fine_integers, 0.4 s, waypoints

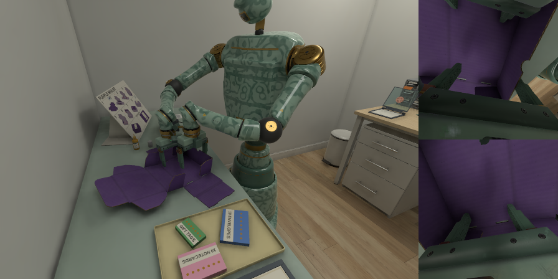R 503 -87 816, 0 10 -100, 100 0 0, 80. L 462 22 855, -2 0 -100, -100 0 2, 110. Base. Camera 865 596 1314, -58 -67 -46, -76 65 -1
50250,-8740,81564,-21712,-21748,-1082,7972,46215,2218,85455,22160,-22121,-224,11000,0,0,0

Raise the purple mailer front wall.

50082,-8743,80816,-21719,-21720,-1098,7990,47248,2259,81659,22193,-21987,-332,11000,-5,2,1
